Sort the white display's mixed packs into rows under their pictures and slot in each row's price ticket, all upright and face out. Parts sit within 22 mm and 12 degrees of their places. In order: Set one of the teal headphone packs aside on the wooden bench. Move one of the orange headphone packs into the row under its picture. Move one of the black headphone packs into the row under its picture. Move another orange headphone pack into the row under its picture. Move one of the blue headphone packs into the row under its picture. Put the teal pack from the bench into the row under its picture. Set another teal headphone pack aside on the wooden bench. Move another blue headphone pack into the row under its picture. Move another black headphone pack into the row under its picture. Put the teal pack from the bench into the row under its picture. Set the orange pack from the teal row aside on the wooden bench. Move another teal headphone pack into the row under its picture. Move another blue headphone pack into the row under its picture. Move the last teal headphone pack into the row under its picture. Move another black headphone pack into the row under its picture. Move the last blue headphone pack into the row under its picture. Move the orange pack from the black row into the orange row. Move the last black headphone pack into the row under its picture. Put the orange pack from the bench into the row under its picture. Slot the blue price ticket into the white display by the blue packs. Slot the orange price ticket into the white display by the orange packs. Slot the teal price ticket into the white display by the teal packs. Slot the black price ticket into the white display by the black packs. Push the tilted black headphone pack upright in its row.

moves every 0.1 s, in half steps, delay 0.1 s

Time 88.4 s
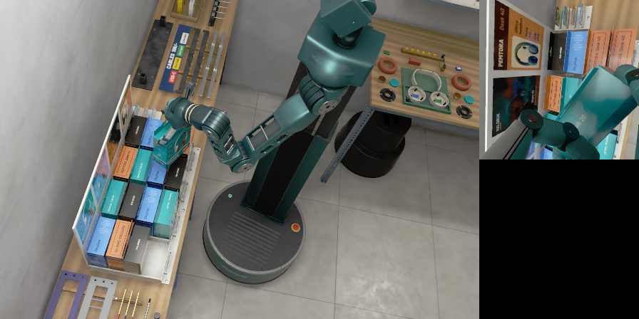C558 R487805459457585531569553451106t500527599i568539652m432539652e550825446

R491498386498480500500
R491498386498480500500
R491498386500482500500
R491498386500482500500
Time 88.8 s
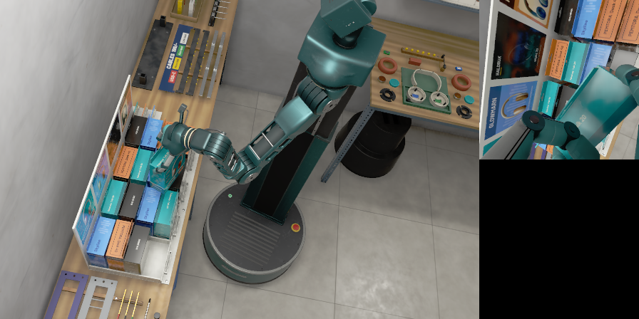C558 R485805435453585525575553461106t500527599i568539652m432539652e553823435

R491500388498480500500
R491498388498480500500
R493498388498480500500
R493498386498480500500
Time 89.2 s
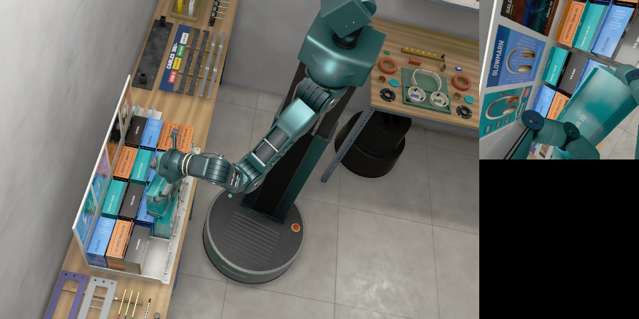C558 R482805411450585518580553472106t500527599i568539652m432539652e555818425

R493500386498480500500
R493500390500482500500
R494502400500482500500
R494512428498486500500
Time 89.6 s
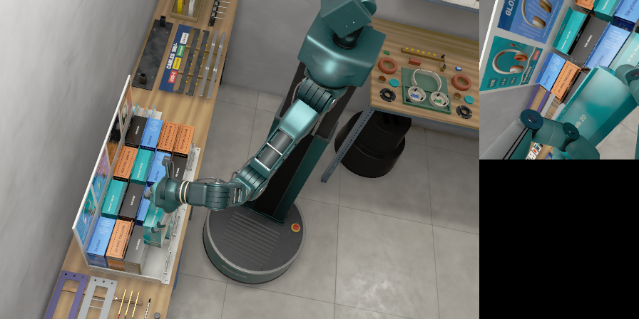C558 R481805387448585512583553483106t500527599i568539652m432539652e556812416

R497520460498492500500
R499516486
hold
hold
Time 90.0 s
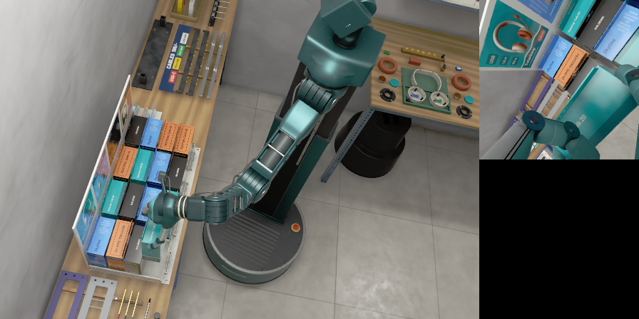C558 R480809379448585509584553486106t500527599i568539652m432539652e557810413

hold
hold
hold
R500518500
R500538502
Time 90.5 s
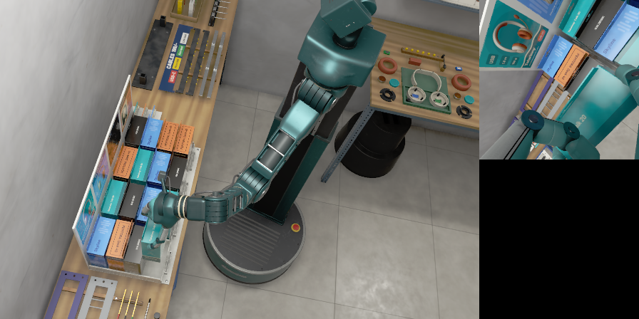C558 R480809379447585508584553486106t500527599i568539652m432539652e557810413

R500558502
R500568500
R502588500
R502600500
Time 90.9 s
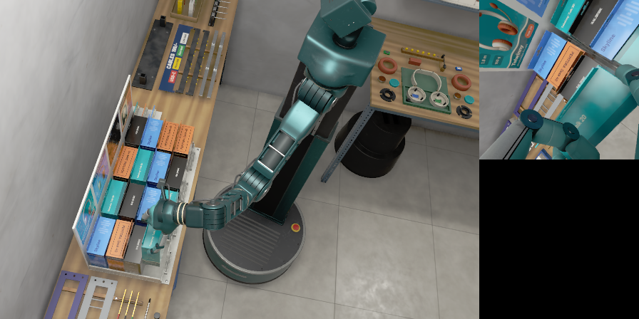C558 R480822379448585508584553486106t500527599i568539652m432539652e560815416

R502610500
R502608500
R502598500
R502582500
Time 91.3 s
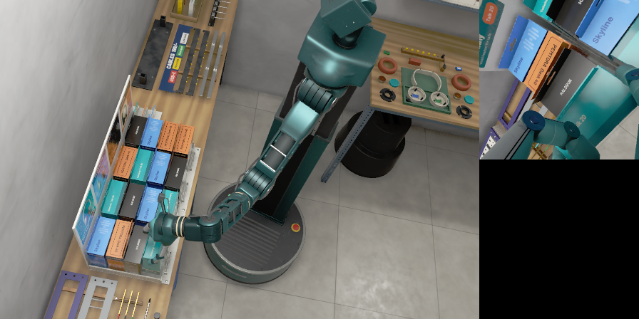C558 R480845379448585509584553486106t500527599i568539652m432539652e564822422

R502560500
R500540500
R500518500
R500504502
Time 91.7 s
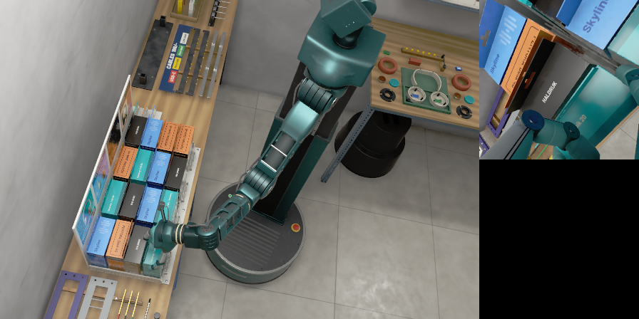C558 R480857379447585508583553486106t500527599i568539652m432539652e566824424

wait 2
Rt500501502i502501501m499500501
Ri501500501m501499502
Rt500501502m502499502
Ri500500501m502499502
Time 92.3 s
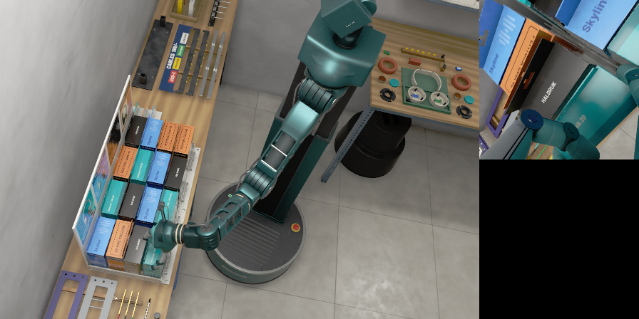C558 R480857379448585508584553486109t500527601i570540653m430540653e566824424

Rt500499499i499500500m500500501
Rt500499499m499500500
Ri502501498m499501499
R500500500t500499499
Ri501501499m498501498
Rt500500499i499500500m499500499
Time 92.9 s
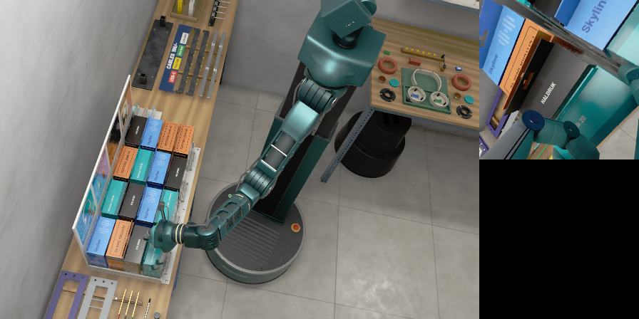C558 R480857379448585508584553486111t500527600i571541652m428541653e566824424

R500500500i498499501
Ri499499501m501499501
R500498500t500501501i500500501
R500482500
R500462500t500501502
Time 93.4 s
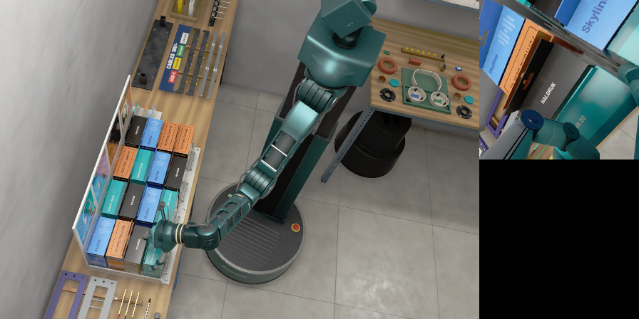C558 R480857379448585508584553486111t500527600i571541653m428541652e566824424

R500436502t500501502
R501420512t500500501
R504434544t500499499i501500500
R509460580t500499500
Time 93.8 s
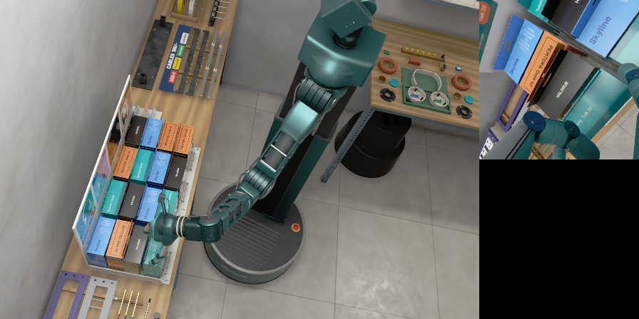C558 R480845380447585508584553486111t500528602i571541653m429541653e565823423

R510484601t500499499
R511494607t500499499
R511502603
R510506594t500500499
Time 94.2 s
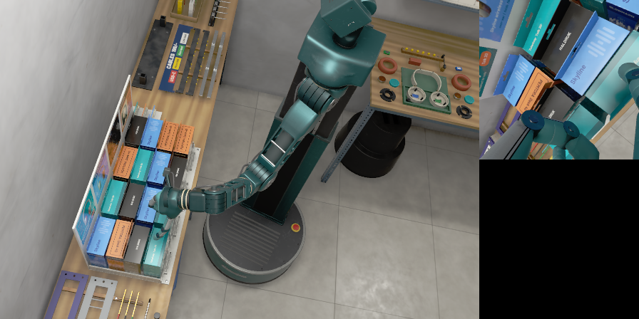C558 R482840399448585508584553486111t500527600i571541653m429541653e568831434

R505516566
R503524536502500500500
R501518514t500501501
hold
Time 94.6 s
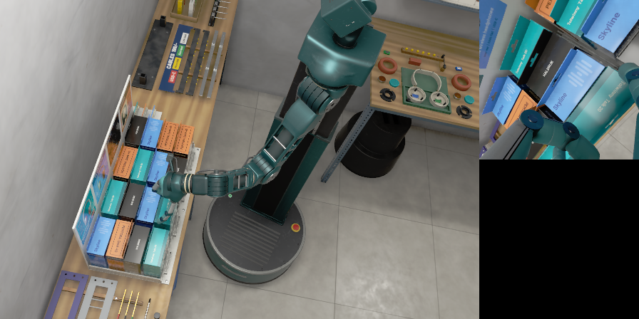C558 R484843414448585508584553487111t500527599i571541653m429541653e572836444

Rt500501502
hold
R500502500
R500516500t500499499
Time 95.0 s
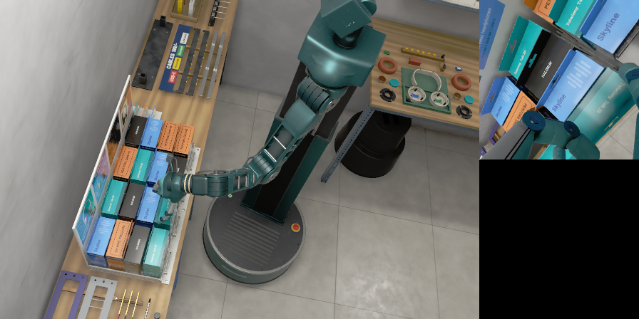C558 R484843414448585509584553487112t500528601i571541653m429541653e573836444

R500534500
R500548500
R500552500t500499499
R500546500t500500499
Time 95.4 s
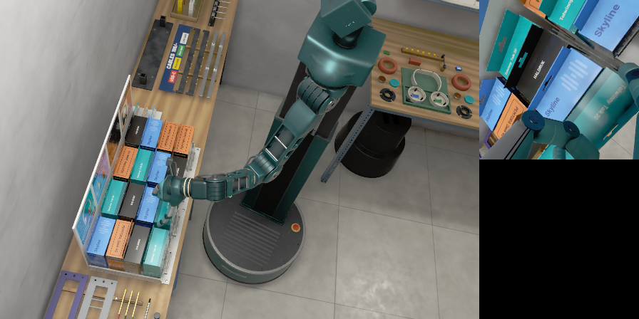C558 R484850414448585509584553487111t500527600i571541653m429541653e574837446

R500536500t500500499
R500522500
Ri501501499
Rt500500501
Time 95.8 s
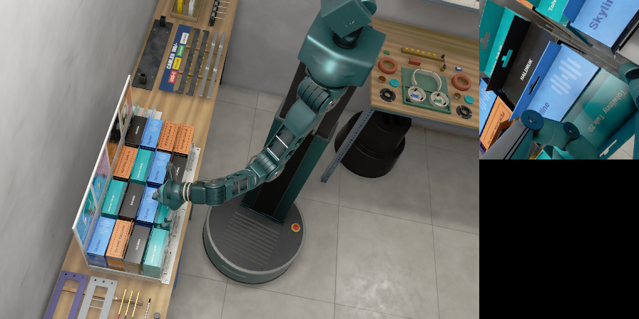C558 R484857414448585509584553487111t500527599i571541653m429541653e576838447

Ri501501498m499501499
Rt500501502i502501498m499500499
Rm498501498
Ri501500499m497502498
Rt500499499i498499500m497501498
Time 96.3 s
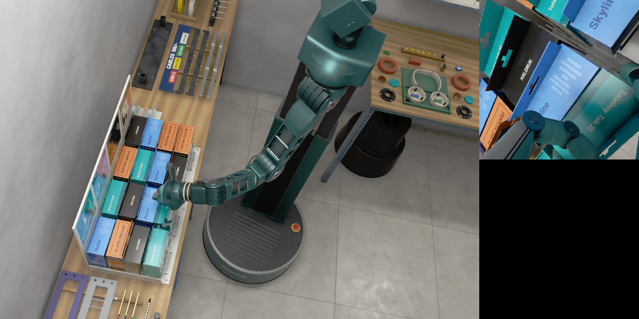C558 R484857414448585509584553487112t500528601i572542651m429541652e577838447

Rt500499499i496498501m499500498
Ri495497501m502499500
Rt500499498m505497501
Ri494497502m506497502
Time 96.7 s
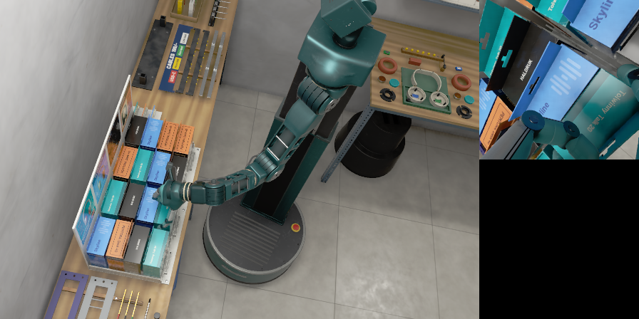C558 R484857414448585509584553487110t500527600i569540651m428542650e577838447

Rt500500499i493496502m508495503
Ri493496503
Ri493496503m508495503
Rt500501501m509495503
Rt500501502i492495503
R500498500i492496502m509495503
R500482500
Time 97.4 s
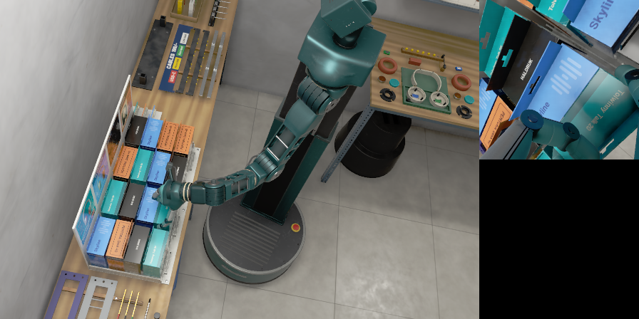C558 R484857414448585509584553487107t500527600i568539653m431540652e576838447

R500462500
R500432500
R500408500
R500392500
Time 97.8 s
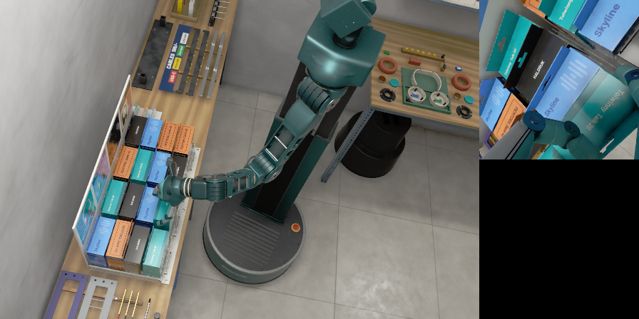C558 R483847414447585509584553487107t500528601i568539653m431540652e575837446

R500388500
R500394500
R500400500
R500402500
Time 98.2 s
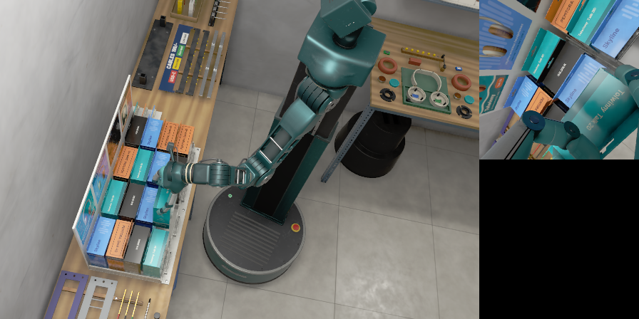C558 R483825414448585508584553487107t500528601i568539653m431540652e566832439

R502406500
R502424500
R500446500
R500472500
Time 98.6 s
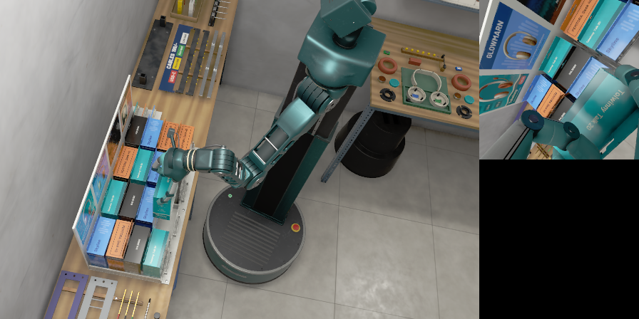C558 R484807414448585508584553487107t500528601i568539653m431540652e557824431

hold
hold
hold
hold
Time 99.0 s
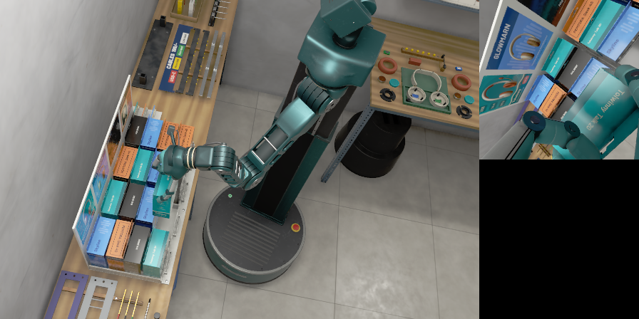C558 R484805414448585509584553487107t500528601i568539653m431540652e555822430

hold
R504498520500504500500
R505498542500508500500
R510498571500514498500
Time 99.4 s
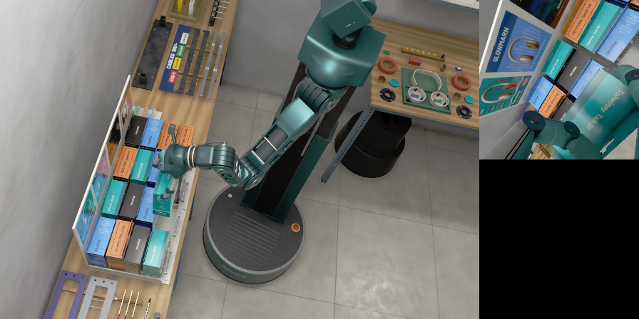C558 R484805417448585510583553485107t500528601i568539653m431540652e555822430

R514498595498520498500
R517498609500522500500
R517500613500524500500
R517498613498524500500
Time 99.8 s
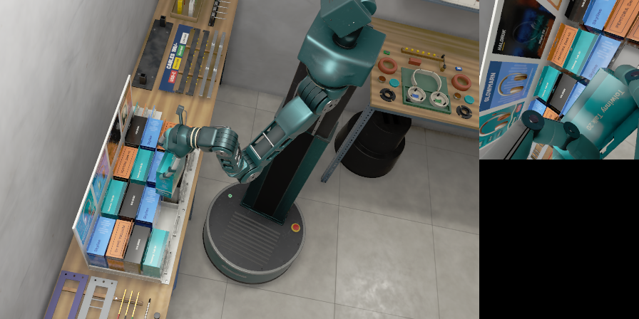C558 R487805437449585516581553474107t500528601i568539653m431540652e554825437

R519496613494524500500
R523492612490522505500
R527492612489520507500
R527494612490520505500
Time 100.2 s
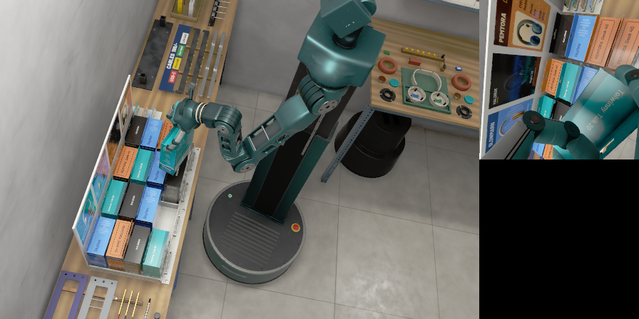C558 R491804461450585519574553458107t500528601i568539653m431540652e552827448

R525496612494522502500
R523498612498524500500
R521500613502526500500
R521500611502526498500
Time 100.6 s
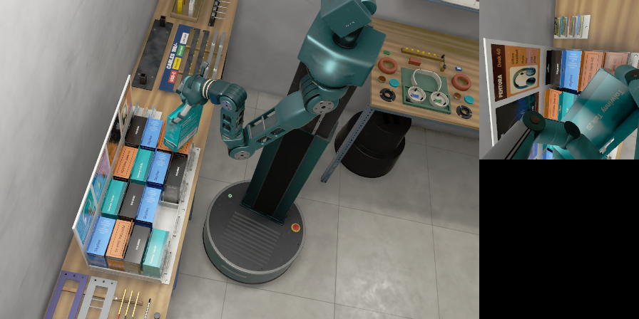C558 R496804485452584524565552445107t500528601i568539653m431540652e551829461

R521498611500526500500
R523496612498524502500
R525498612498524502500
R525498612500526500500
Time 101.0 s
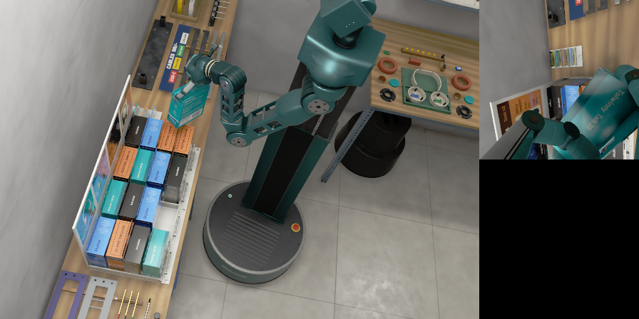C558 R501804509457584532554552434107t500528601i568539653m431540652e551828474

R523498610502526500500
R521498611502526498500
R517504607502524498500
R509524586502518496500
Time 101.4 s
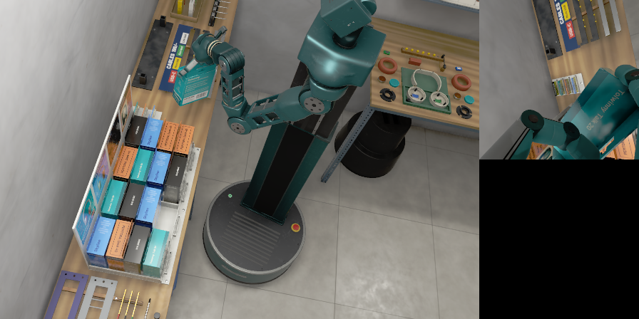C558 R506804533464585539541552425107t500528601i568539653m431540652e553827487

R499552560503512494500
R487582531503504490500
R479602510501500488500
R480610502495506484500
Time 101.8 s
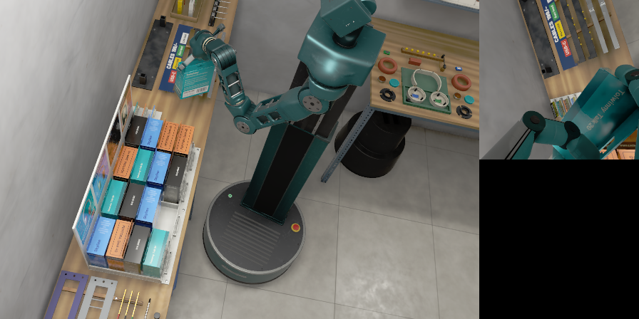C558 R505817545472586543539551423107t500528601i568539653m431540652e559830489

R484612505485518483500
R495610512466534481500
R505608518450546482500
R512600519441550485500
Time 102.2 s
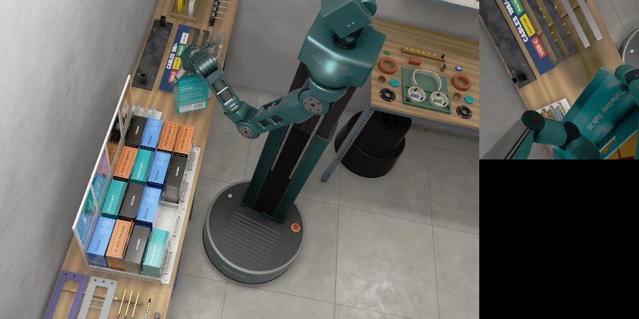C558 R503838545487593534533536413107t500528601i568539653m431540652e562832487

R515590515437552491500
R519562508440554497500
R522536504442554503500
R522522500443556509500
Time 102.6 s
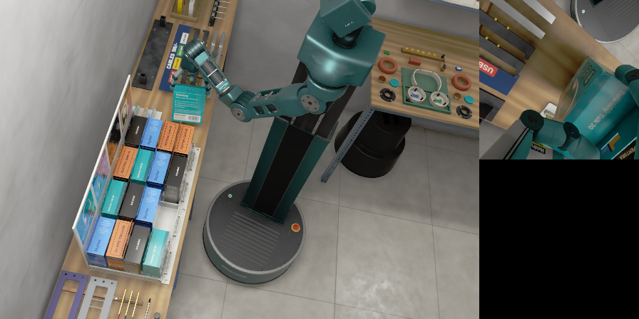C558 R506857548500600493497493400107t500528601i568539653m431540652e555824498

R524520496445558515500
R522520494446556521500
R519520490448554526500
R517518485452556530500
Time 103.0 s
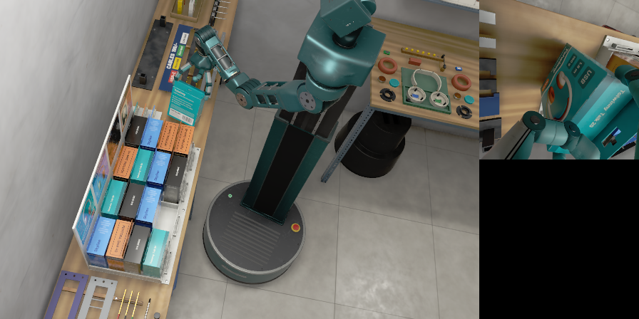C558 R510862546475586455460449424107t500528601i568539653m432539652e559820510

R516516481458560532500
R514512477470566531500
R512510475480572528500
R513506469488576521500
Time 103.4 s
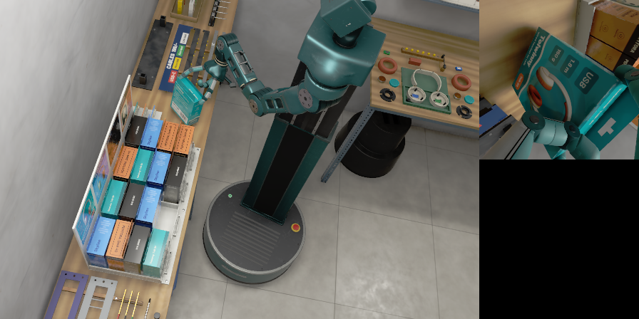C558 R512865542437564456448423463107t500528601i568539653m432539652e572828508

R517504466493580513500
R517502462499580506500
R517500460500580504500
R515502461500580502500
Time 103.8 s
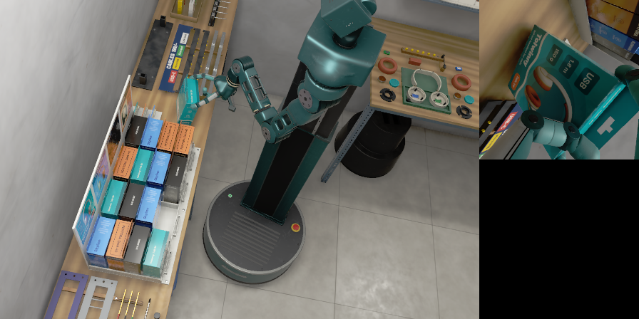C558 R515866537418557491443418494107t500528601i568539653m432539652e586840488

R513508461500580502500
R509516463500578502500
R507518467500574502500
R504514478500558502500
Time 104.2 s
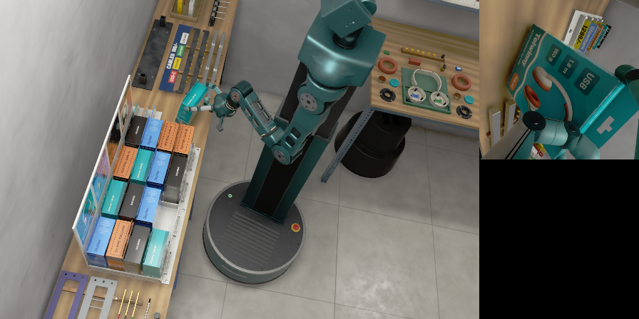C558 R518869529429556543451417529107t500528601i568539653m432539652e596844470

R501510486500540502500
R501506494498520502500
hold
hold
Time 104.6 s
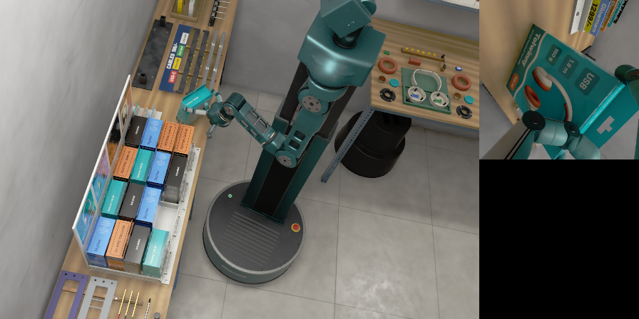C558 R518870526442556559461417540107t500528601i568539653m432539652e599844467

hold
R500506500
R498512500
R493512507
